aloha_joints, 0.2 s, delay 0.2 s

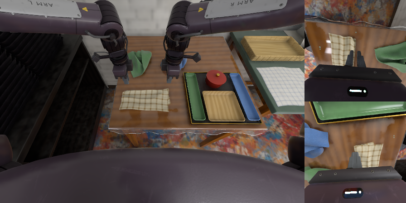R joints 117 19 -123 94 -63 24 74, 505 -81 791, 0 2 -100, -100 1 0, 0. L joints 117 26 -124 97 -64 22 69, 504 125 791, 0 -3 -100, 100 -1 0, 11. Torso joints 554. Base. Head 0 60. Camera 123 1 1248, 50 0 -87, 0 -100 0
[2.046, 0.461, -2.161, 1.701, -1.121, 0.383, 1.197, 0.10, 2.037, 0.333, -2.148, 1.647, -1.100, 0.412, 1.298, 0.00, 0.554, 0.000, 0.000, 0.000, 0.000, 1.046]

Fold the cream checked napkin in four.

[1.986, 0.443, -2.092, 1.701, -1.049, 0.373, 1.264, 0.00, 2.022, 0.448, -2.138, 1.745, -1.040, 0.363, 1.301, 0.00, 0.555, 0.000, 0.000, 0.000, 0.000, 1.046]
